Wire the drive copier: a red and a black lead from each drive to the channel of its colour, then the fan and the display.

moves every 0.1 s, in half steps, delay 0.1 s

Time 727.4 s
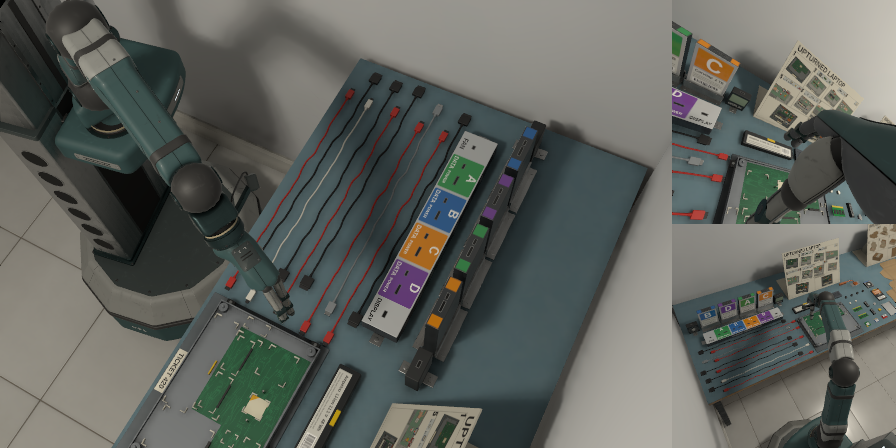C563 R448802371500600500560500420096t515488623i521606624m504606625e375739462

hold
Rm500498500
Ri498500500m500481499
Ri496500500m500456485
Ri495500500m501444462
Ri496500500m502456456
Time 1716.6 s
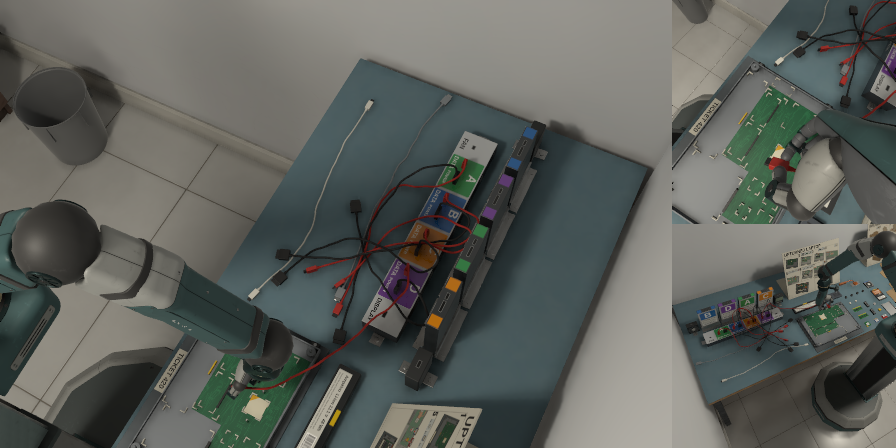C563 R434824332447572455535567566003t519533606i519558607m506545562e404696344

hold
hold
hold
B499500500
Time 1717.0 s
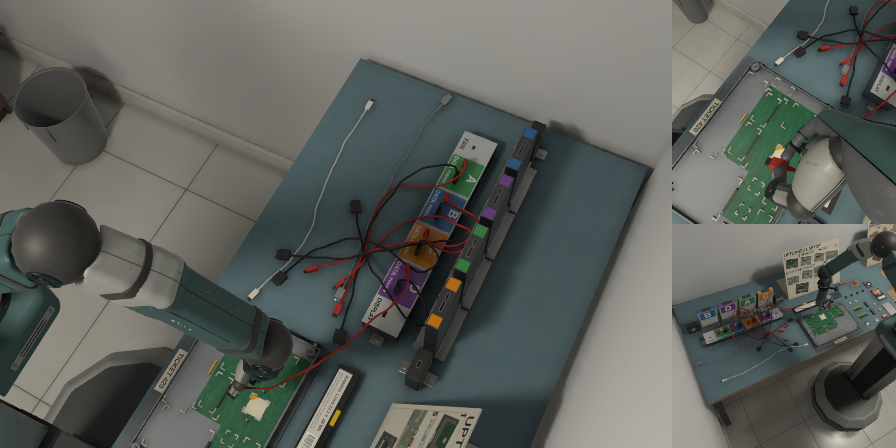C563 R434824332447572455535567566003t519533606i519558607m506545562e404696344

hold
hold
hold
hold
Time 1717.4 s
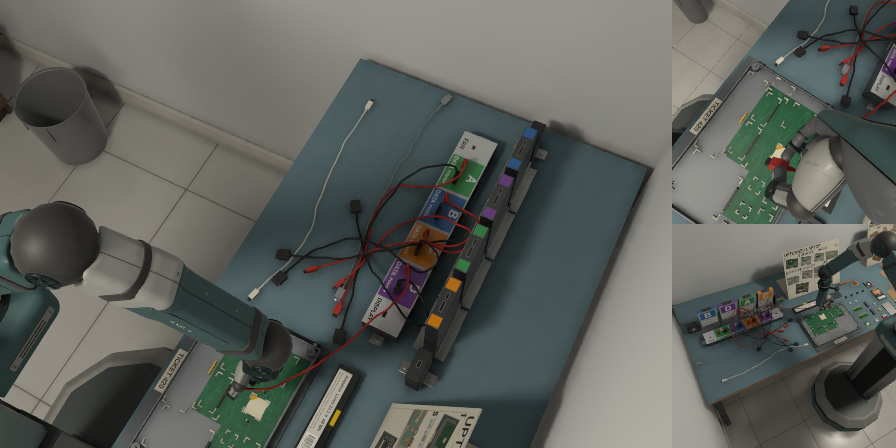C563 R434824332447572455535567566003t519533606i519558607m506545562e404696343

hold
hold
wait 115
Rt499503499
hold
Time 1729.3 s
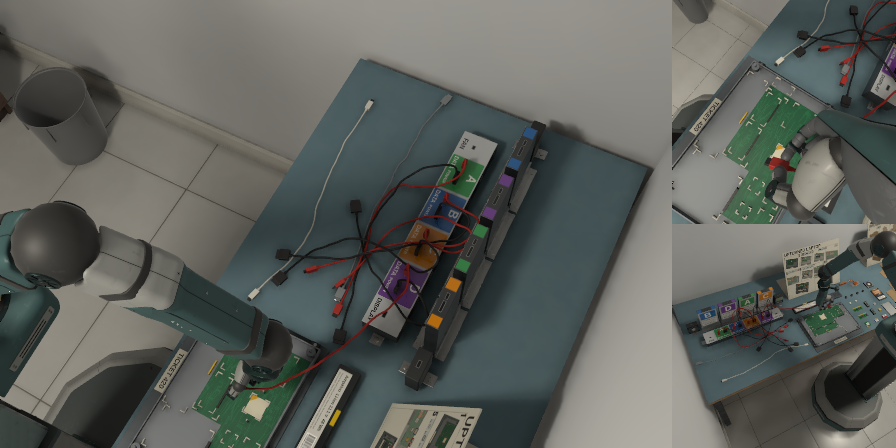C563 R434824332447572455535567566003t519533606i519558607m506545562e404696343

hold
hold
hold
hold
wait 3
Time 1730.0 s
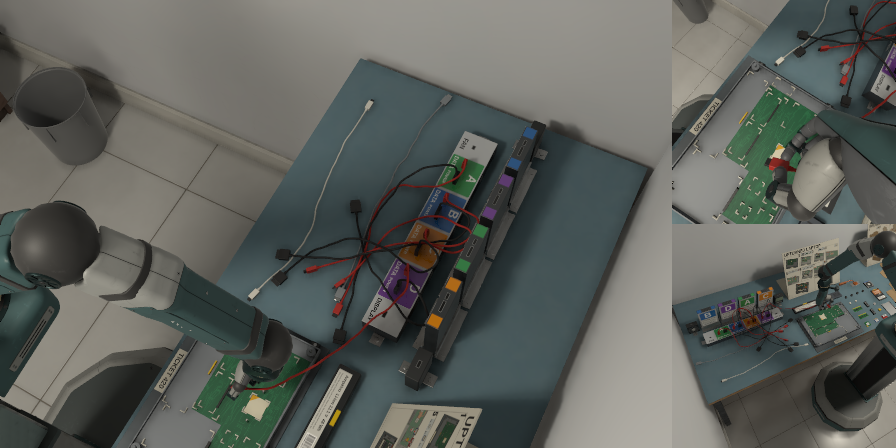C563 R434824332447572455535567566003t518533606i519558607m506545562e404696343

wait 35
Rt501504499
hold
hold
hold
hold
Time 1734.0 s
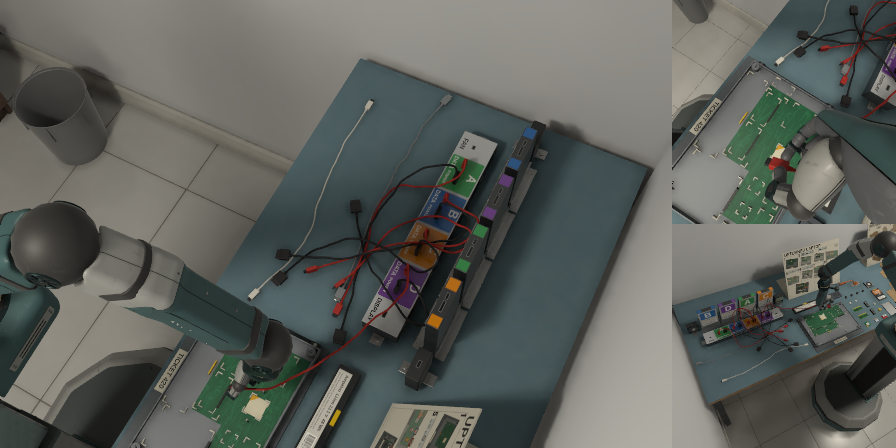C563 R434824332447572455535567566003t519533607i519558607m506545562e404696343

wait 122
Rt501504497i501496498
hold
hold
hold
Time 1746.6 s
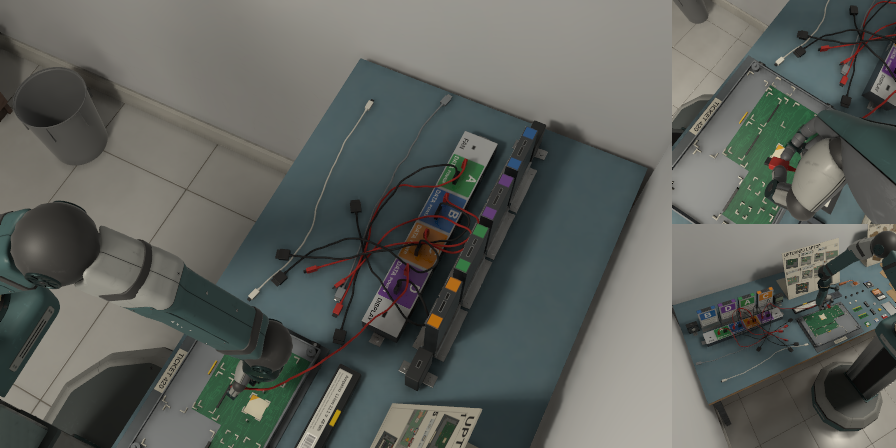C563 R434824332447572455535567566003t519534606i519559607m506545562e404696343

hold
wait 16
Rt499503499i500495498
hold
hold
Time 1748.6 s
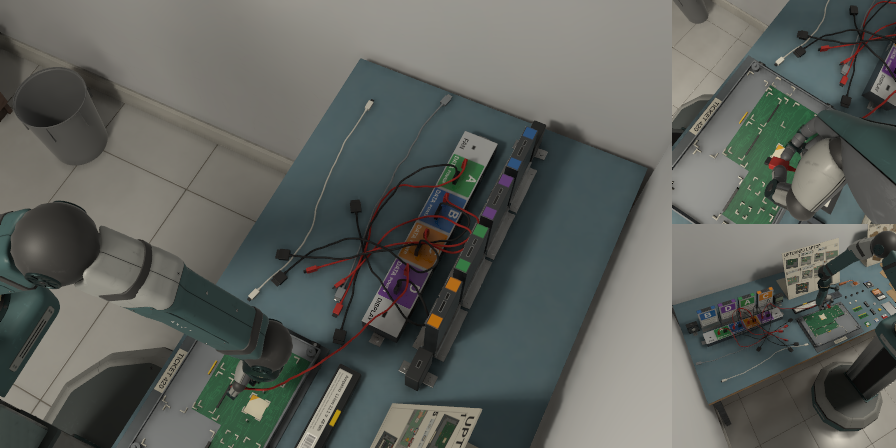C563 R434824332447572455535567566003t519534606i518559608m506545562e404696343

hold
hold
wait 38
Ri501495496
hold
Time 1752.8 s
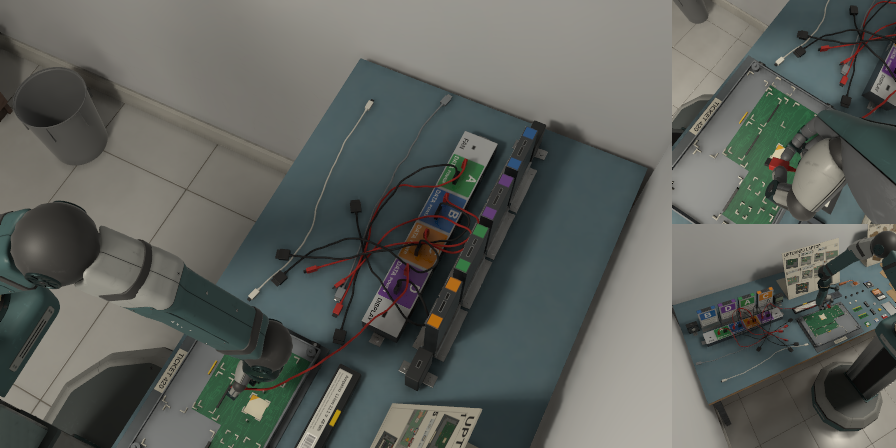C563 R434824332447572455535567566003t519534606i518559608m506545562e404696343

hold
hold
hold
hold
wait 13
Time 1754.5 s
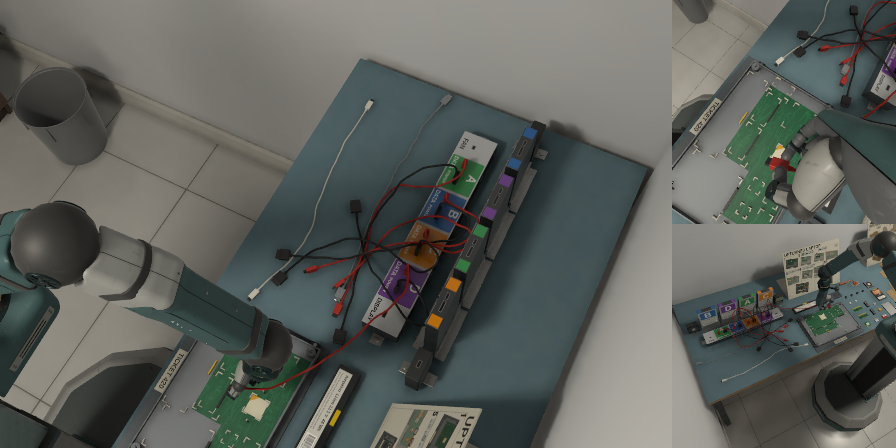C563 R434824332447572455535567566003t519533606i518559607m506545562e404696343

hold
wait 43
Ri501495498
hold
hold
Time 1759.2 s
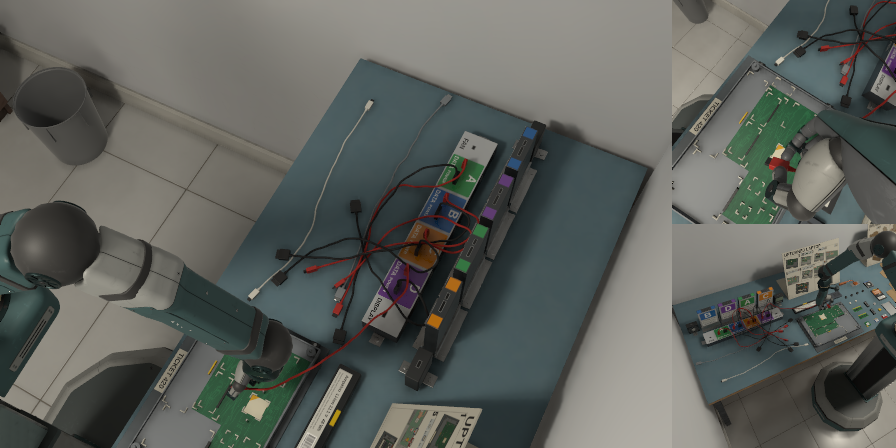C563 R434824332447572455535567566003t519533606i518559607m506545562e404696343

hold
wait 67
Rt501504498
hold
hold
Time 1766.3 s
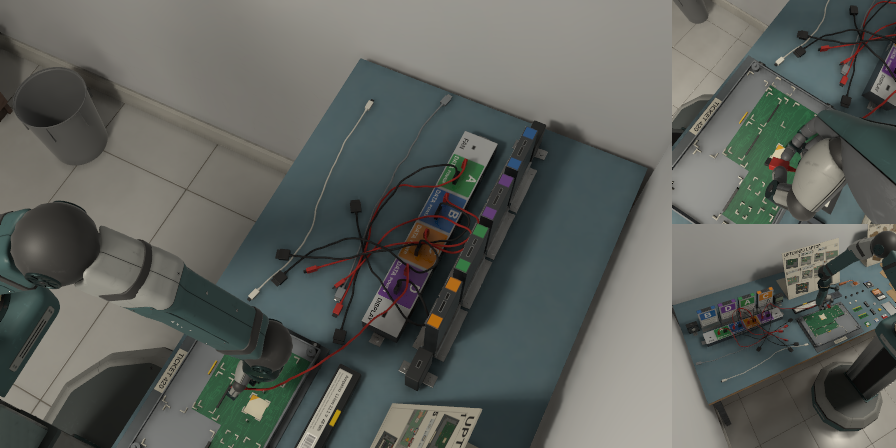C563 R434824332447572455535567566003t519533606i519558607m506545562e404696343

hold
hold
hold
hold
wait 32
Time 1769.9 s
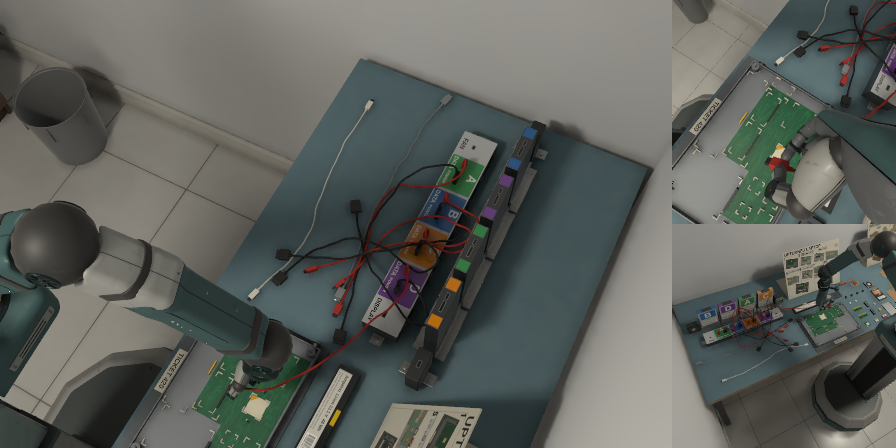C563 R434824332447572455535567566003t519533606i519558607m506545562e404696343

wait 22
Rt499504498
hold
hold
hold
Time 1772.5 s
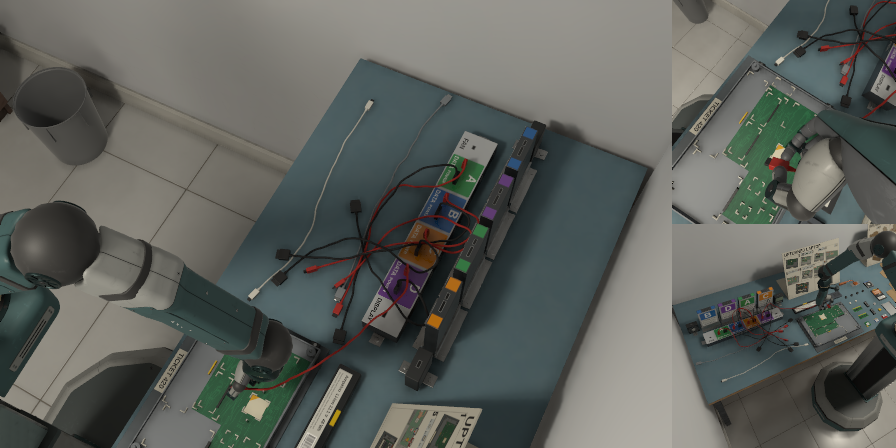C563 R434824332447572455535567566003t519533606i518558607m506545562e404696343

hold
hold
hold
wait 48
R511498517497508495500
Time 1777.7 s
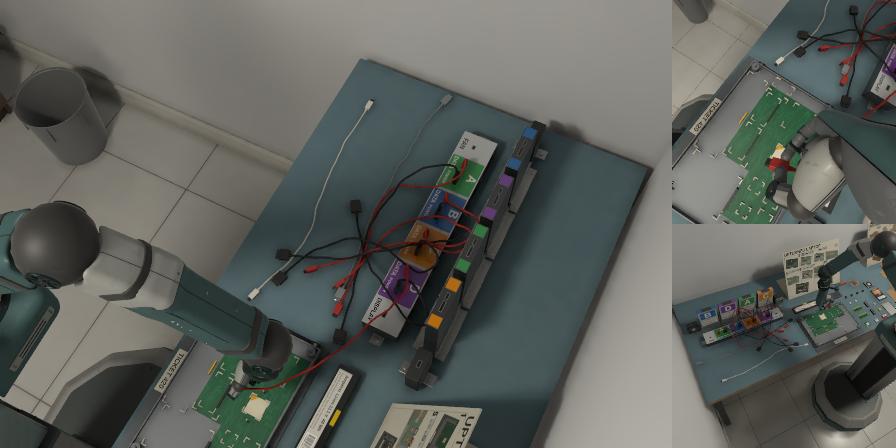C563 R434824332447572455535567566003t518533606i518559607m506545562e404696343

R525494534493518490500
R534492550491526484500
R537490557492530481500
R538488563494530480500
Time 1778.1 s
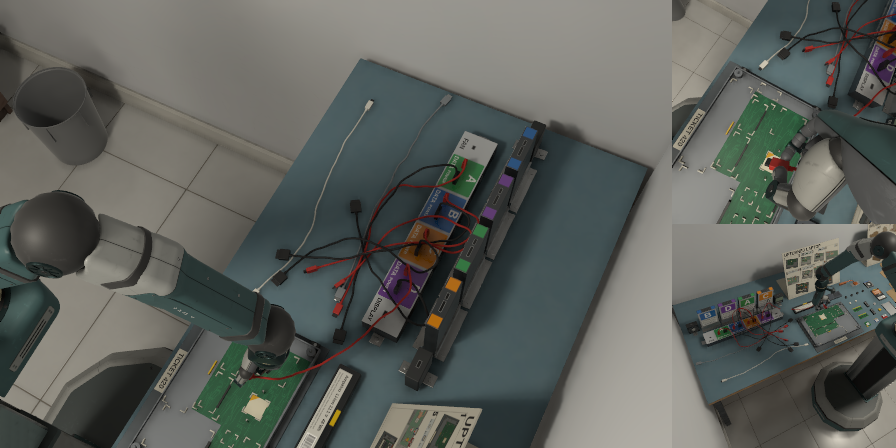C563 R440823340447574459549566557003t518533606i518559607m506545562e403694349

R540488565495532479500t501504498
R539486568498532479500
R537486569501532480500
R537484572503532479500t500505498i501494497
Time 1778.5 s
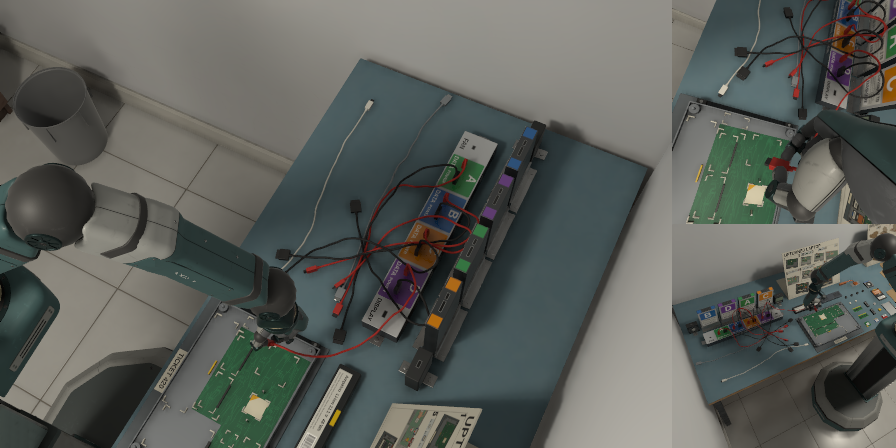C563 R448820355450581469570559541003t519533606i518558607m506545562e401691357

R536482574505534479500t500507497i501492496
R536480574508532480500t500508497i501491495
R540482572510532479500t501509496i502491495
R548484564513532479500t501510495i502490494
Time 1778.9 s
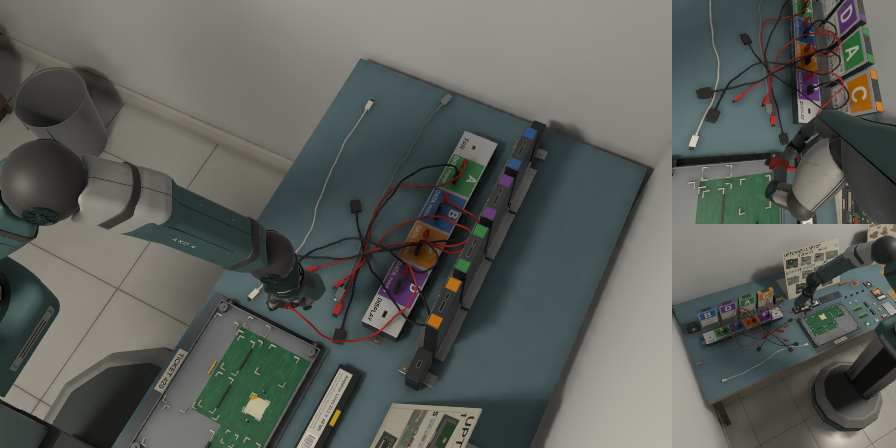C563 R457816371457589484586546524003t519533606i518558607m506545562e399689363

R557488555514532481500
R566490547514530481500t500511495i502489494
R575492538515530480500
R582496528515530480500
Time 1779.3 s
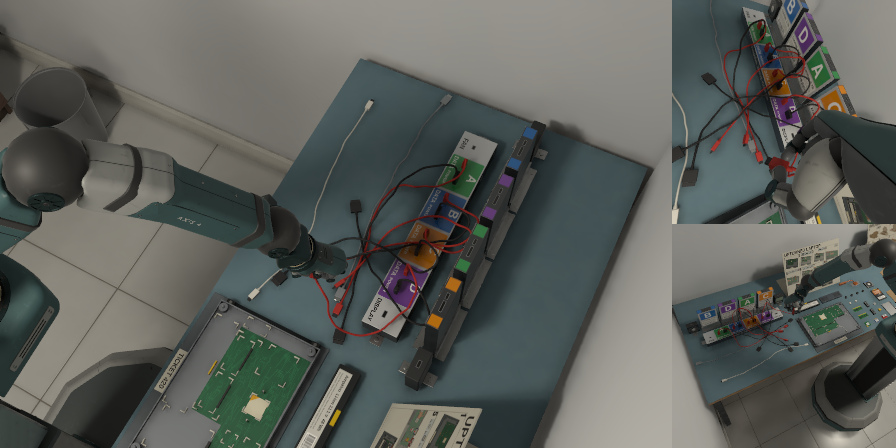C563 R470814382469595501595531507003t519533606i518558607m506545562e401691366

R590498518515530480500
R597500507516530481500
R599500500516530481500
R598500494517530479500
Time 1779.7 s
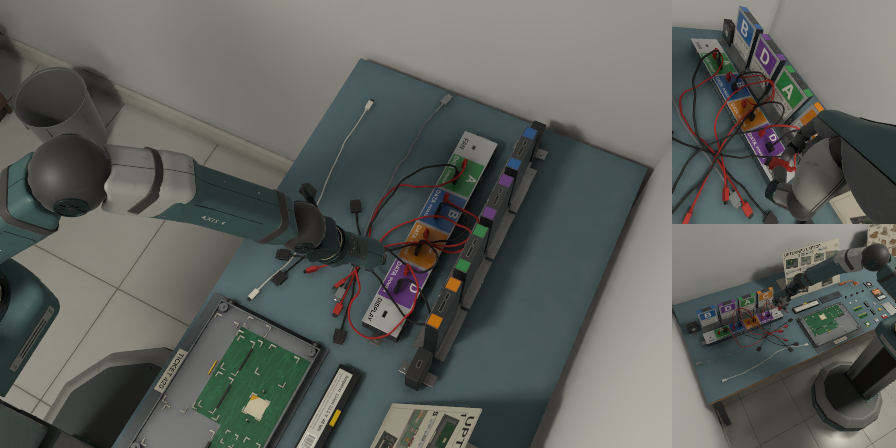C563 R490814387483597518597519488003t519533606i518558608m506545562e407700367

R595500491517528479500
R593498487520528479500
R592496486520528479500
R588496483520526479500
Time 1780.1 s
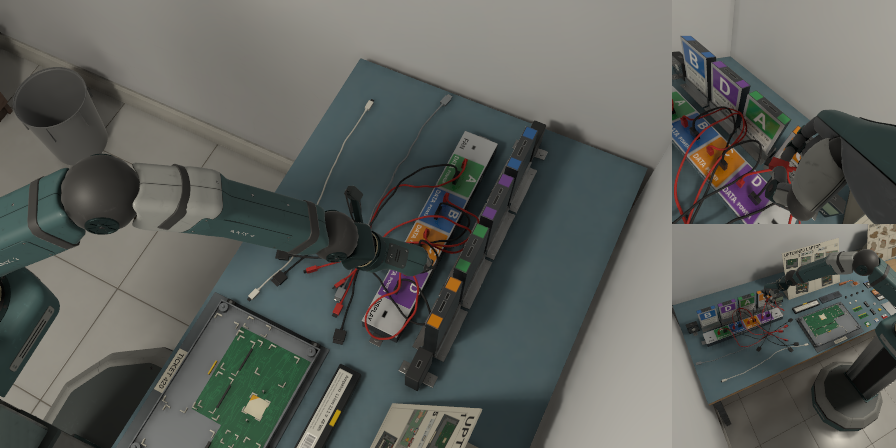C563 R511813386503594533595508469003t519533606i518558608m506545562e412711365

R582500482520526479500
R570510481519524482500
R555520482516518484500
R533530487509510489500
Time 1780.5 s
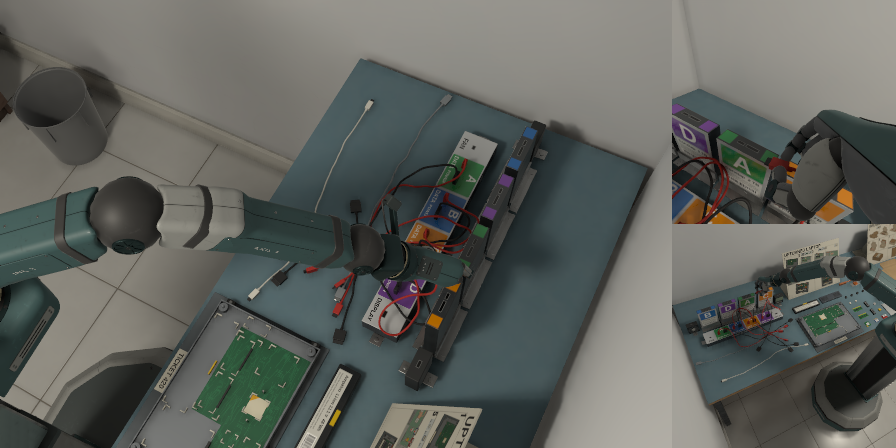C563 R528814383521587544589502454003t519533607i518558608m506545562e417723363

R512534492
R501524497t500510496i502490495
Rt500506497i501493496
Rt500505498i501494497
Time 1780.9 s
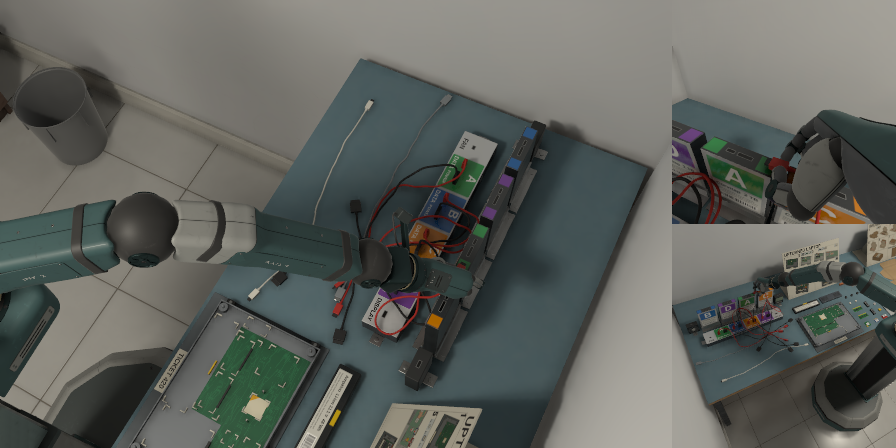C563 R531819382526585545587500451003t519533607i518558608m506545562e418728363

hold
R499500498502502499500t500504498i501495497
R499506498510508493500t500503499i501496498m500500501
R499510498518514490500t499502499i500497498m500500502
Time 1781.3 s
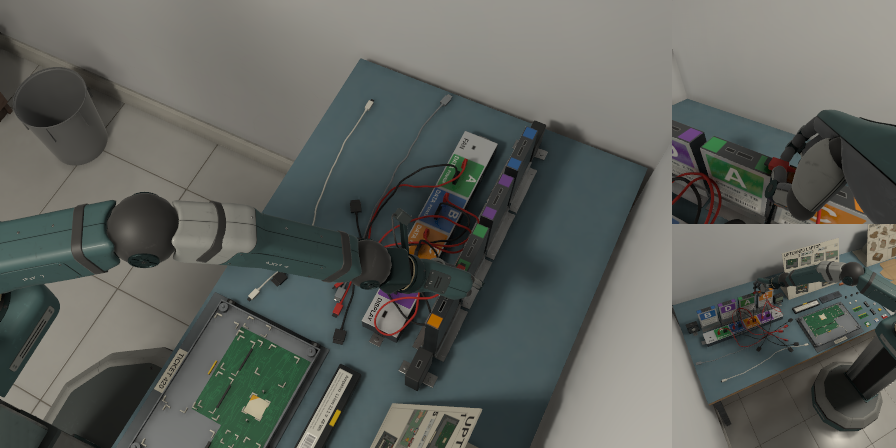C563 R531820382528584547586500449003t519533607i518558608m506545562e418727363

R499510498513510494500m500499503
R499506498505504497500m500499503
R500504500m500499503
R500506500
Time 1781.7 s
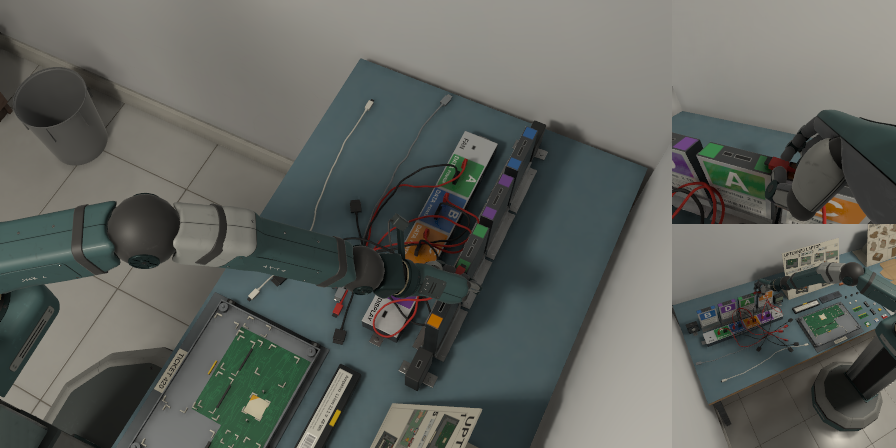C563 R531821382534580550583500445003t519533607i518558607m506544566e418728363

R500508500
R500510500i500498499m500500501
R500512500m500500502
R500512500t499502500
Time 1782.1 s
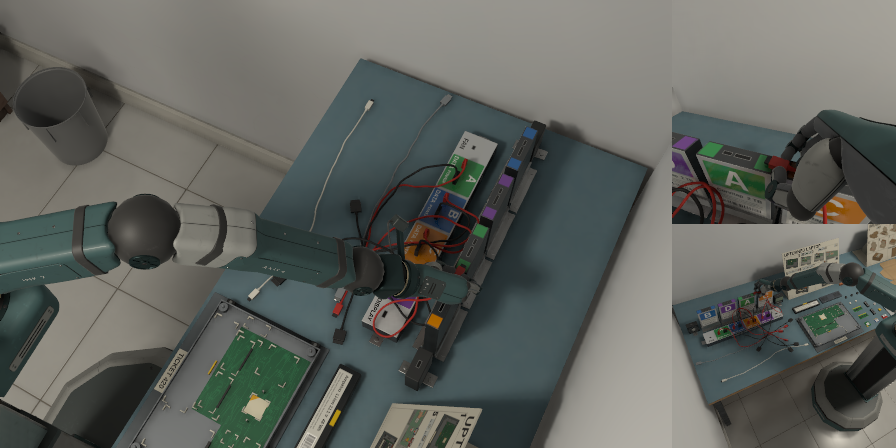C563 R531821382534580550583499445002t519533607i518558607m506543567e418729363

Rt499502499i500498500
hold
Rm500500501
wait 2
Rt499504498i500497499m500500501
R500506500t500507497i501494498m500501500
R500504500t500509496i502492497m500501498
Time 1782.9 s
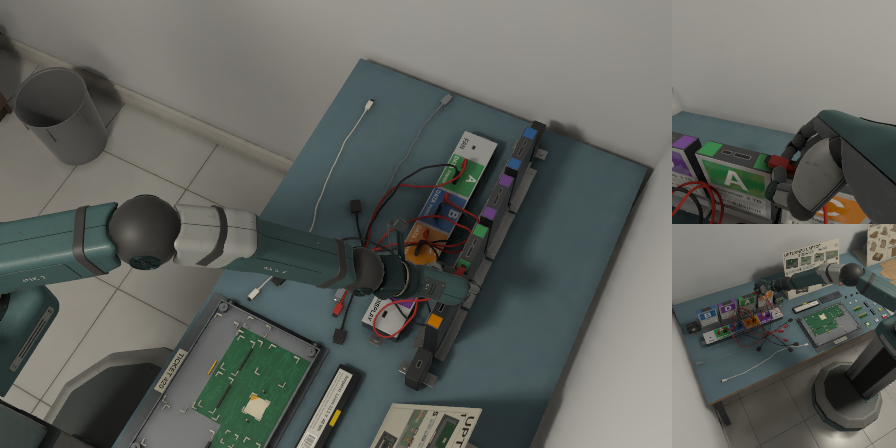C563 R531822382534580550583499445002t519533606i518558607m506543569e418729363

R498502501m500500497
Rt500509496i501492496m500500497
R499502503m500500497
hold
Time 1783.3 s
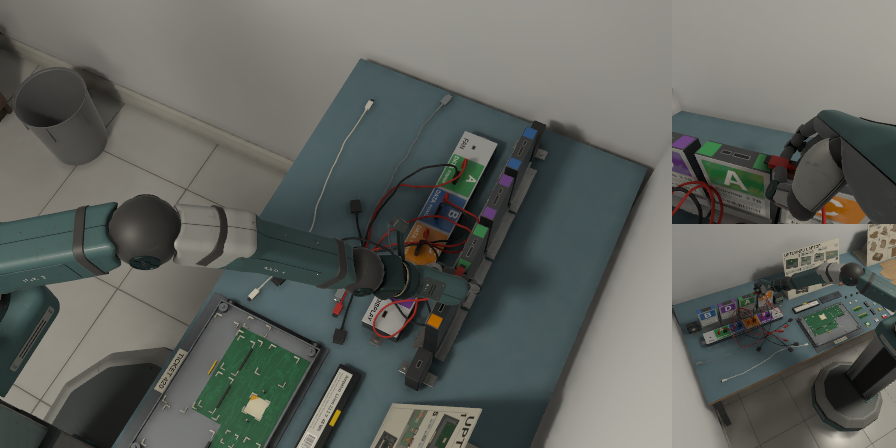C563 R531821382534580550583500445002t518534606i518558608m506544565e418729363

hold
R498486501m500501498
R495466503498498501500
R489452505493494500500t500508496i501493496
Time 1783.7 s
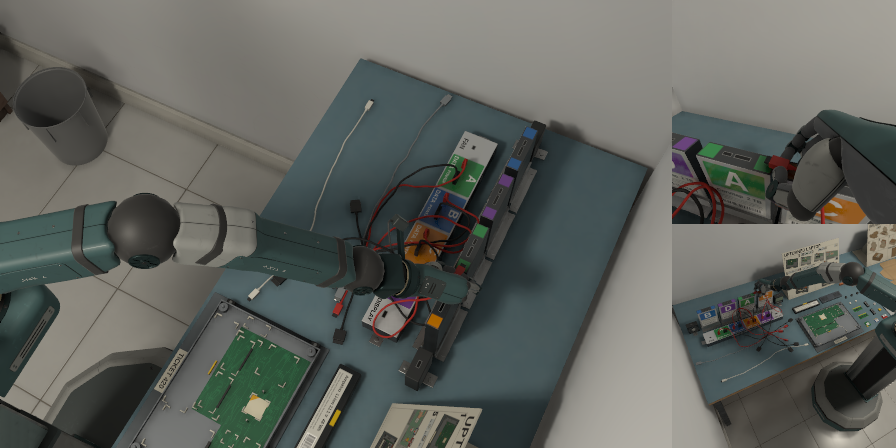C563 R531818382533580550584500445002t518534606i518558608m506545563e418725363

R485450506486488497500t500505498i501495498
R488460503478482496500t500504498i501496498
R491474501473478496500m500500501
R494482499471476496500
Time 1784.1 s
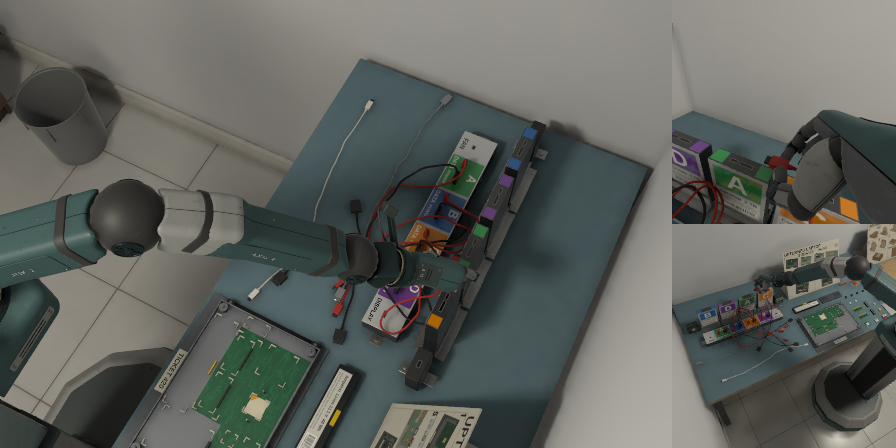C563 R528810382530586542590490456002t518534606i519558608m506545563e415717363

R493484497472476495500
R493484497472476495500
R494486495471476496500
R495486493469476494500
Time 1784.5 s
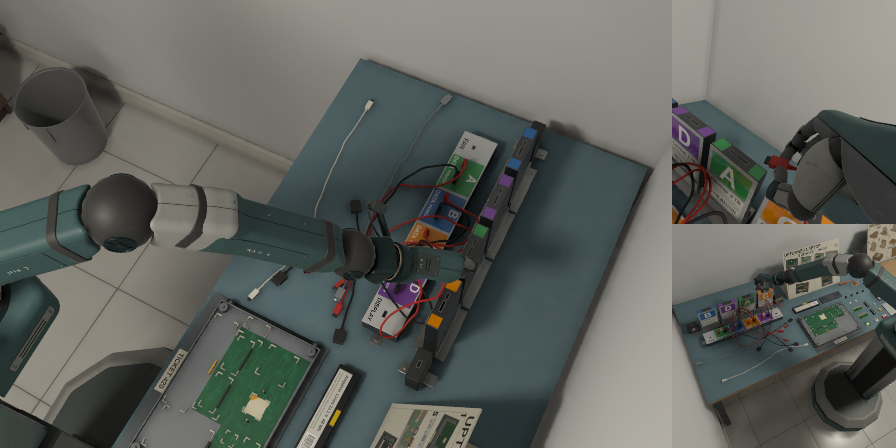C563 R527807381527592527595480476002t518534606i519558608m506545563e414714363

R495486493471478493500
R495486493472478495500
R495484493471478496500
R495484493469478494500
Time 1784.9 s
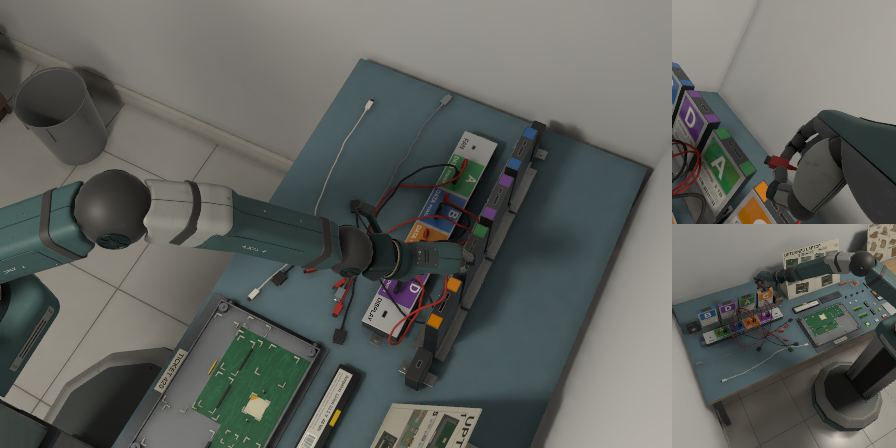C563 R526804378527596511596473498002t518534606i519558608m506545563e413711363

R495486493469478494500
R498488494471478496500
R501488497471478496500
R504492502471478493500
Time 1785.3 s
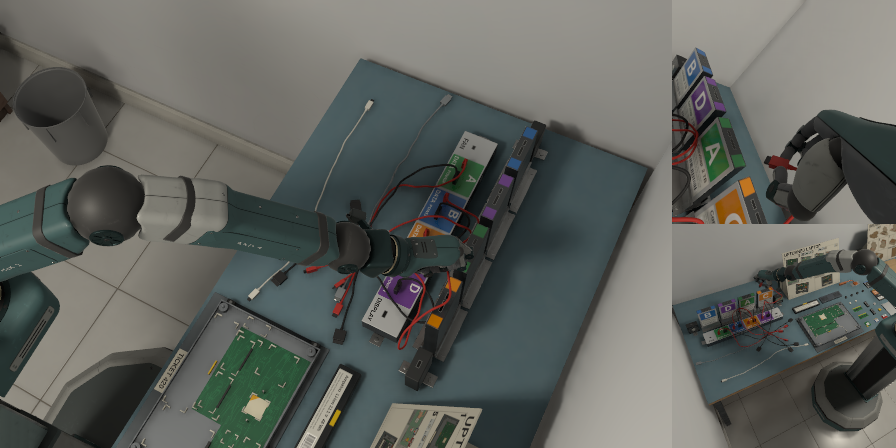C563 R526801377531595495594471520002t518534606i519558608m506545563e412708363

R506496505471476493500
R510500508469476494500
R513502513472478495500
R516506516472478495500
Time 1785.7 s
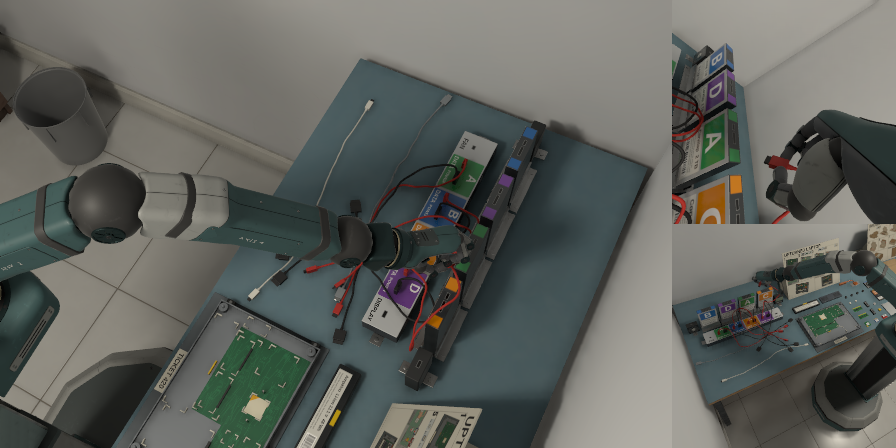C563 R528801378537591480587473542002t518534606i519558608m506545563e412710364

R518510519471476493500
R519512524471476493500
R520512525471476493500
R518512526471476493500
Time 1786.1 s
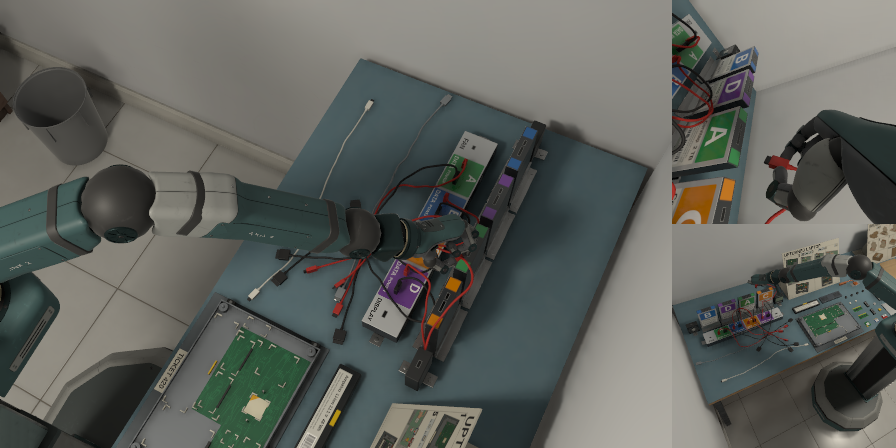C563 R532803382546583469577481561002t518534606i519558608m506545563e414716367

R518512526473476492500
R518510526473476492500
R516512528473476492500
R515510529472476490500
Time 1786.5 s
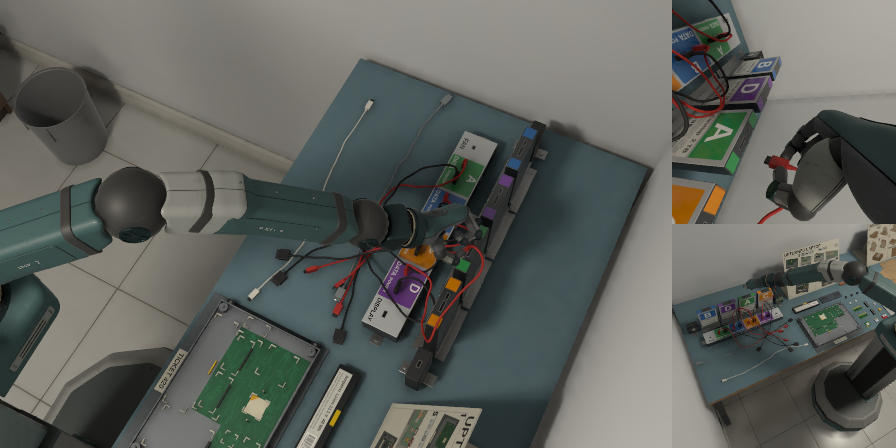C563 R537805387556573461564492577002t518534606i519558608m506545563e416722370

R515510529472476490500t501505498i501495497
R515510529472478490500t501504499i501496498
R515510529472478490500t501504498
R513516530472478490500i500495498
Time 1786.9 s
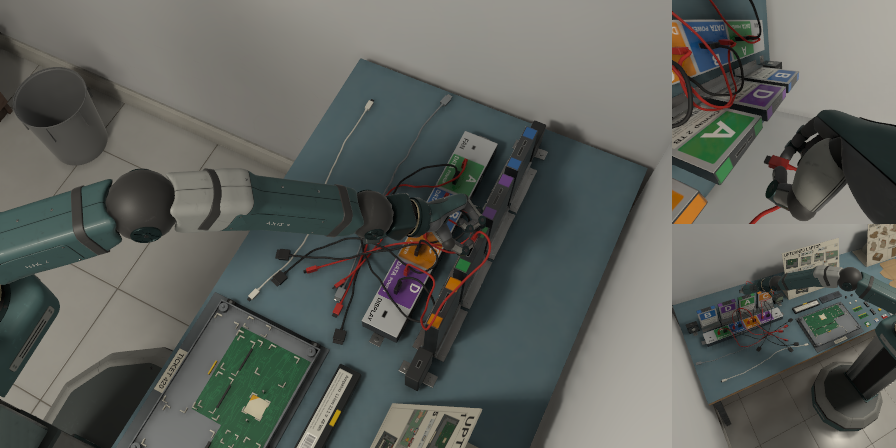C563 R541807393568560457550505587003t518533607i519558608m506545563e417729373

R512522528473478492500t500504498i500496498
R506532520482486495500t500505498i500495497
R502540511493494497500
R499528503t500504499i501496498
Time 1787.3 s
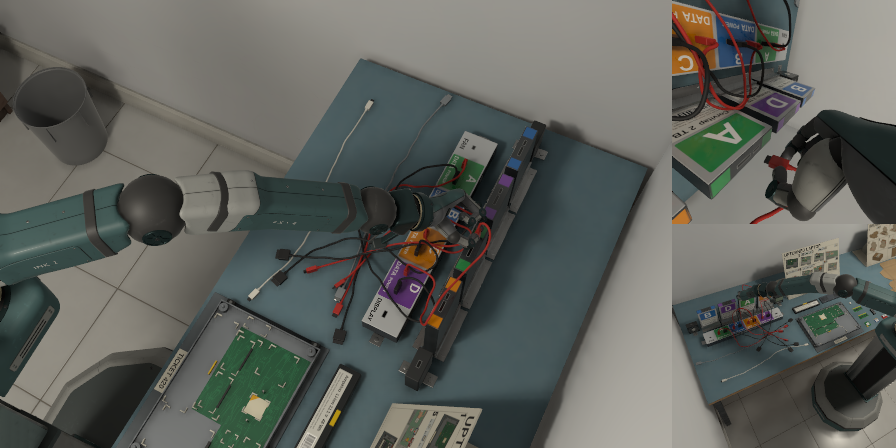C563 R542813397574551457541516590003t518533606i518558608m506545563e417737375

hold
R500500500t500504498
R500500500
hold
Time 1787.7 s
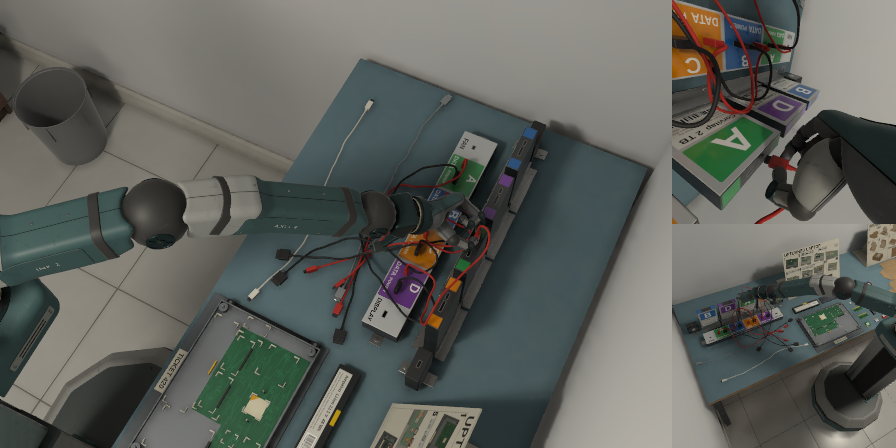C563 R542814397575551457541516590003t518533606i519558608m506545563e418739375

hold
R500498500504504502500
R500498500509506506500
R501500502509506506500
